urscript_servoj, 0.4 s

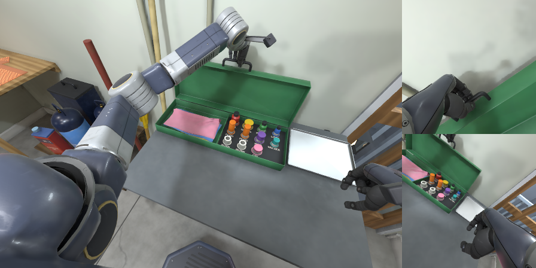R joints 78 67 -58 136 71 -97 40, 363 -236 203, -1 10 -100, 100 8 0, 16, tips 15 25 124, 15 69 125, 6 44 74, -10 40 66, -21 39 60. L joints 17 87 -64 56 42 -65 36, 750 121 270, 28 0 -96, -96 1 -28, 0, tips 15 -39 124, 20 -53 125, 4 -52 125, -13 -56 122, -28 -53 110. Torso joints 612. Base. Head 22 50. Camera 107 28 589, 59 24 -77, 38 -93 0
servoj([1.3607, 1.1636, -1.0172, 2.3655, 1.2458, -1.6998, 0.7018]) # right
rq_move(213) # right
set_thumb([0.015, 0.025, 0.124]) # right
set_index([0.015, 0.069, 0.125]) # right
set_middle([0.006, 0.044, 0.074]) # right
set_ring([-0.010, 0.040, 0.066]) # right
set_little([-0.021, 0.039, 0.060]) # right
servoj([0.3016, 1.5243, -1.1097, 0.9846, 0.7320, -1.1393, 0.6255]) # left
rq_move(255) # left
set_thumb([0.015, -0.039, 0.124]) # left
set_index([0.020, -0.053, 0.125]) # left
set_middle([0.004, -0.052, 0.125]) # left
set_ring([-0.013, -0.056, 0.122]) # left
set_little([-0.028, -0.053, 0.110]) # left
set_torso([0.612])
set_base([0.000, 0.000, 0.0000])
set_head([0.3854, 0.8724])

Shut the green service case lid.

servoj([1.3582, 1.1673, -1.0128, 2.3647, 1.2497, -1.7017, 0.7043]) # right
set_thumb([0.015, 0.026, 0.124]) # right
set_index([0.015, 0.068, 0.125]) # right
set_ring([-0.010, 0.041, 0.066]) # right
set_little([-0.021, 0.039, 0.059]) # right
servoj([0.4155, 1.4903, -1.1354, 1.2555, 0.6803, -1.2165, 0.7640]) # left
set_thumb([0.017, -0.060, 0.115]) # left
set_index([0.020, -0.044, 0.121]) # left
set_middle([0.004, -0.047, 0.122]) # left
set_ring([-0.012, -0.052, 0.120]) # left
set_little([-0.027, -0.049, 0.109]) # left
set_torso([0.611])
set_base([0.000, 0.000, -0.0001])
